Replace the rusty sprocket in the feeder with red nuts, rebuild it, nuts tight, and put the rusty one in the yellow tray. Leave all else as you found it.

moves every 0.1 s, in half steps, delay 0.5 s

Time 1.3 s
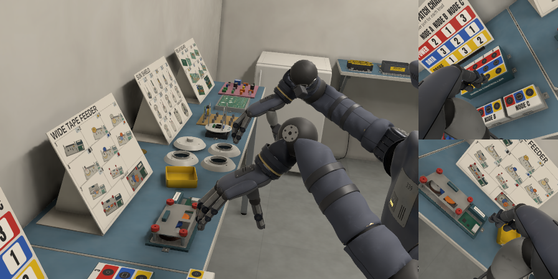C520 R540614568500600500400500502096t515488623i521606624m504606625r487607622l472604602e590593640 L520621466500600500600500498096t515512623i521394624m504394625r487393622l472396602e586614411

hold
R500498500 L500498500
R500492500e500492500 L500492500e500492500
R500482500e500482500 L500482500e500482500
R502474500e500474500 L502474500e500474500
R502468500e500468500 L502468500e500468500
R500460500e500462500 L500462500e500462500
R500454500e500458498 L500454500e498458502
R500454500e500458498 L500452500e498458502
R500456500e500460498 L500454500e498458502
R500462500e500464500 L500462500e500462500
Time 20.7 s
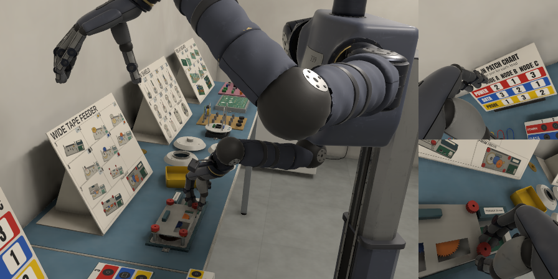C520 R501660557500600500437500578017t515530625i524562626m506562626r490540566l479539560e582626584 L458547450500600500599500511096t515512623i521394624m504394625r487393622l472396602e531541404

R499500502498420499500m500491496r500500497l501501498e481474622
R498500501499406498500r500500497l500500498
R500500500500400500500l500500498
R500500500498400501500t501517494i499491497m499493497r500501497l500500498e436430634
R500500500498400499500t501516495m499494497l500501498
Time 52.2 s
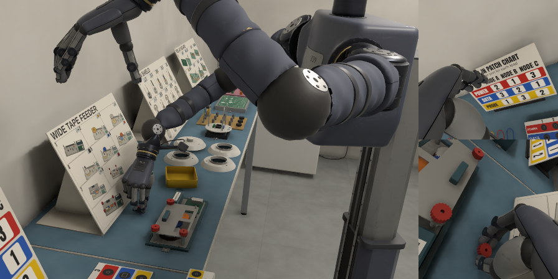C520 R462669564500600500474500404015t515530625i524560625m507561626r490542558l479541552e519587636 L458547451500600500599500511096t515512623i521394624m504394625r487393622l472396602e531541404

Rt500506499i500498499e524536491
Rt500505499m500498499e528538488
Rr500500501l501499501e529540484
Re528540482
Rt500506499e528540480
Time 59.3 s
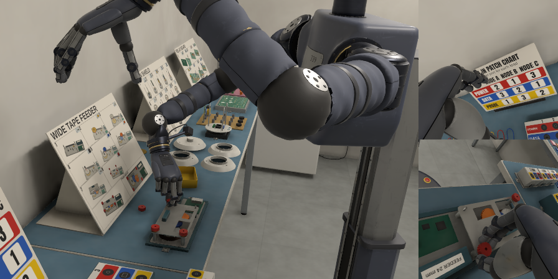C520 R483661560499600499564500423014t515531624i524561625m506561625r490543556l478542551e515588632 L458547451500600500599500511096t515512623i521394624m504394625r487393622l472396602e531541404

R499500498502400501500t500512497
R499500498501410502500t500510497i499495499m500495498
R500500500500448500500t500509498
R500500500500484500500t500507498i499495499m500496498
Rt500506498i499496498
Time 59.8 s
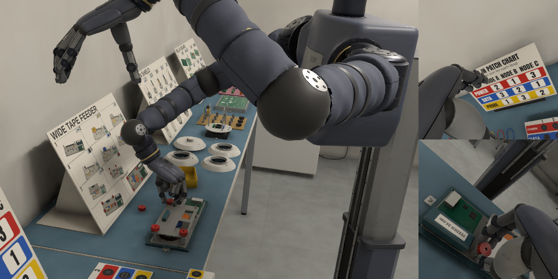C520 R483661560500600499600500508014t514532624i524560625m506560625r490543556l478542552e501586614 L457547451500600500599500511096t515512623i521394624m504394625r487393622l472396602e531541404

Rt500505499i499497499m500497499r500499501l500500501
Rt500503499i499498499m500498499
R499500498500502500500t500501500i500499500m500499500r500500501
R500500500500508500500t500499500i500501500m500501500r500501499l500500499
R500500500500524500500t500498500i500502500m500502500
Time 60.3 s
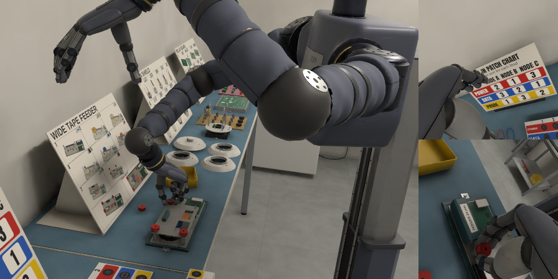C520 R483660560500600500588500548014t515531624i525560626m506561625r490543556l478542551e498585608 L458547451500600500599500511096t515512623i521394624m504394625r487393622l472396602e530541404

R498502501500542500500t500497500i500503500m500503500
R500502500500566500500t500496500i500505500m500505500l501500500e515504529
R501500502500586500500i500505500m500505500r500498504l500500501
R501500502500598500500m500505500r500499504l501498505
R502500501498602501500i499501500r500498507l500498504
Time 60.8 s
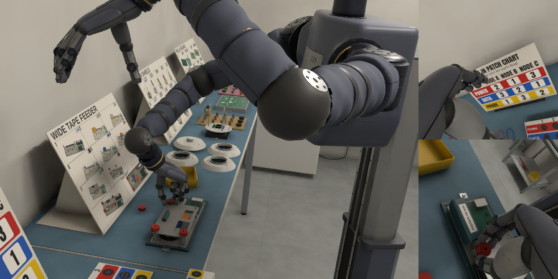C520 R483660560500600500591500540018t515530624i524562626m506562626r490543556l478542551e498585609 L458547450500600500599500511096t515512623i521394624m504394625r487393622l472396602e531541404

R501500502498604501500r500500504l501498506e552502575
R501500502500606500500m500499500r500500503
R501500502500606500500r500500502l501500504
R502500501499604502500r500500502
R502500499499598502500m500499500
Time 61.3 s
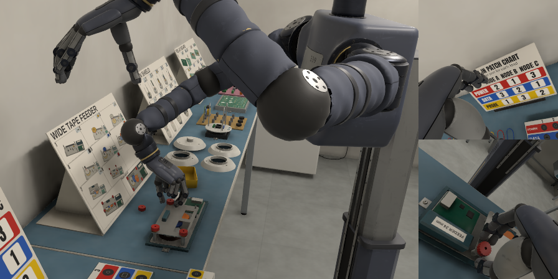C520 R483661560500600500592500462027t514526624i524568626m506569625r490542560l478540554e506588622 L457547450500600500599500511096t515512623i521394624m504394625r487393622l472396602e531541404

R502502499498592501500r500499501
R502502499500584500500r500499501
R504502499500578500500e554514522
R504502499500576500500
R502502499501578502500
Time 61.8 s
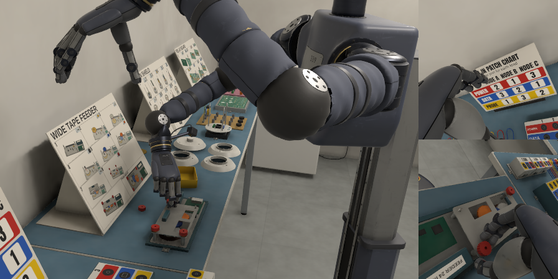C520 R483660561500600501519501402027t514526624i524567626m506568625r490541565l479539559e523586640 L458547451500600500599500511096t515512623i521394624m504394625r487393622l472396602e531541404

R499502498501578502500
R501502498500582500500
R499502498500594500500
R498500501502604499500
R500500500502608499500
